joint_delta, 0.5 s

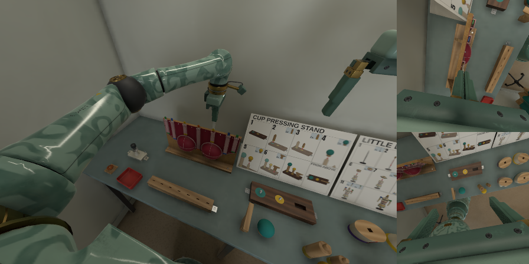R joints 136 37 -103 95 -100 124 -166, 432 -182 499, 0 0 -100, 0 -100 0, 110. L joints 96 20 -83 65 127 -119 -5, 582 138 305, 1 0 -100, -100 0 -1, 1. Torso joints 373. Base. Head 22 42. Camera 132 31 637, 69 28 -67, 37 -93 0

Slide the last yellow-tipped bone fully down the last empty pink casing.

L486500501500481513491499 B500500500 E499499
